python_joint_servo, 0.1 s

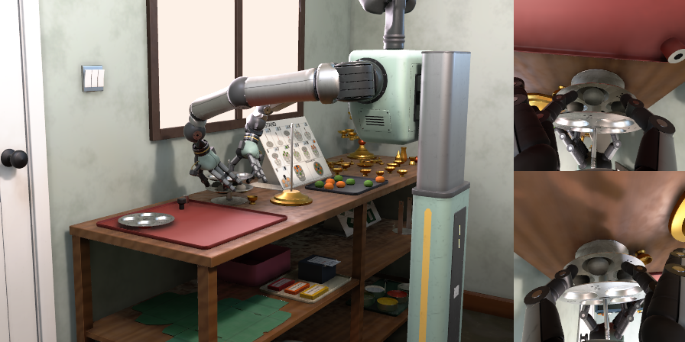R joints 93 16 -128 54 -34 42 -32, 696 -92 77, 0 46 -89, -100 1 1, 66, tips 0 -42 145, 23 101 131, 0 41 147, -23 101 131. L joints 85 12 -107 41 -57 34 -54, 696 61 75, -1 -48 -88, 100 -3 0, 65, tips 0 42 145, 23 -103 129, 0 -41 146, -23 -98 134. Torso joints 732. Base. Camera -713 1893 532, 55 -82 -17, -83 -56 0
right.servo_j([1.627, 0.277, -2.241, 0.938, -0.601, 0.725, -0.556])
right.gripper.move(0.066)
right.move_thumb(0.000, -0.042, 0.145)
right.move_index(0.023, 0.101, 0.131)
right.move_middle(0.000, 0.041, 0.147)
right.move_ring(-0.023, 0.101, 0.131)
left.servo_j([1.482, 0.202, -1.870, 0.712, -0.997, 0.597, -0.935])
left.gripper.move(0.065)
left.move_thumb(0.000, 0.042, 0.145)
left.move_index(0.023, -0.103, 0.129)
left.move_middle(0.000, -0.041, 0.146)
left.move_ring(-0.023, -0.098, 0.134)
torso.move(0.732)
base.move(0.000, 0.000, 0.000)

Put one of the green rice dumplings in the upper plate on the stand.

right.servo_j([1.626, 0.281, -2.243, 0.937, -0.600, 0.727, -0.560])
right.gripper.move(0.068)
right.move_thumb(0.000, -0.044, 0.145)
right.move_index(0.023, 0.104, 0.128)
right.move_middle(0.000, 0.043, 0.147)
right.move_ring(-0.023, 0.103, 0.129)
left.servo_j([1.482, 0.207, -1.871, 0.715, -0.998, 0.598, -0.938])
left.gripper.move(0.068)
left.move_thumb(0.000, 0.044, 0.145)
left.move_index(0.023, -0.102, 0.129)
left.move_middle(0.000, -0.043, 0.146)
left.move_ring(-0.023, -0.102, 0.129)
